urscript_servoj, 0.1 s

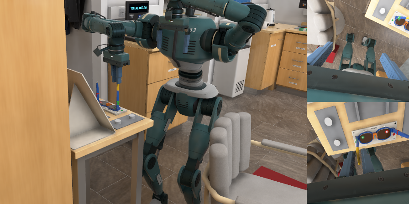R joints 100 29 -93 94 -78 93 -107, 464 -101 153, -5 0 -100, -15 -99 0, 17. L joints 121 32 -85 107 -58 101 -100, 353 91 304, 0 0 -100, 0 -100 0, 110. Torso joints 386. Base. Camera 1508 705 564, -80 -48 -36, -53 85 5
servoj([1.7499, 0.5120, -1.6231, 1.6338, -1.3657, 1.6158, -1.8661]) # right
rq_move(215) # right
servoj([2.1106, 0.5561, -1.4898, 1.8706, -1.0141, 1.7666, -1.7514]) # left
rq_move(0) # left
set_torso([0.386])
set_base([0.000, 0.000, 0.0000])

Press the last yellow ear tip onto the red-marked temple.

servoj([1.7856, 0.5804, -1.5984, 1.6448, -1.3379, 1.6683, -1.9133]) # right
rq_move(194) # right
servoj([2.1105, 0.5544, -1.4900, 1.8695, -1.0143, 1.7666, -1.7509]) # left
